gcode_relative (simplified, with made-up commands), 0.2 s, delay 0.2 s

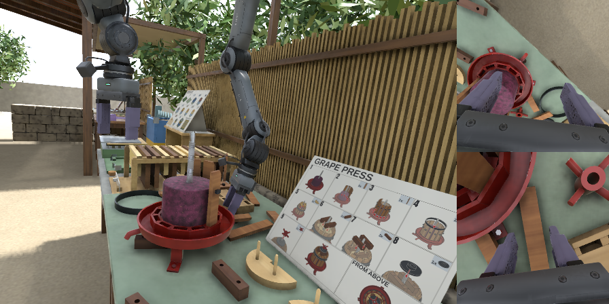R 79 -127 59, 34 3 -94, 9 -100 0, 52. L 400 40 310, 0 0 -100, 78 -63 0, 94. Base. Camera 228 695 396, -15 -97 -18, -99 14 9

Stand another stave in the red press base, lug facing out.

T1 G91 G1 X3.9 Y0.3 Z-11.0
